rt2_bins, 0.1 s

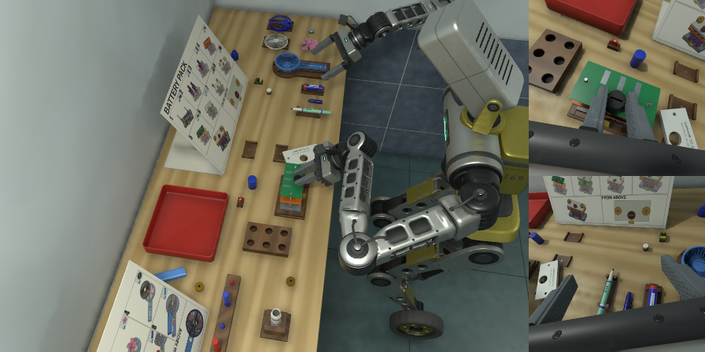R 459 -299 174, 76 30 -57, 37 -93 1, 110. L 471 100 111, 72 12 -68, 17 -99 0, 24. Base. Camera 428 859 1224, 10 -55 -83, -99 -17 -1

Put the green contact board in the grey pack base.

0 128 128 128 128 128 128 0 128 128 124 128 128 128 220 128 128 128
